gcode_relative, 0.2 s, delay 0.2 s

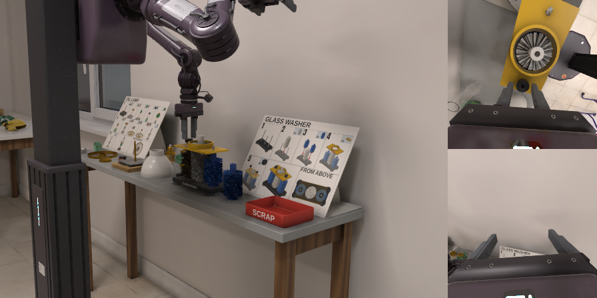R 474 -282 1357, 92 23 -32, 26 -96 5, 110. L 445 126 926, 0 0 -100, -97 -23 0, 38. Base. Camera -641 -1403 1221, 62 76 -18, 77 -63 1

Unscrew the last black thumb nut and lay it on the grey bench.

T1 G91 G1 X-0.1 Y0.3 Z0.1
T2 G91 G1 X0.3 Y0.0 Z-5.7 A0.2 B0.1 C-17.7 S37.9
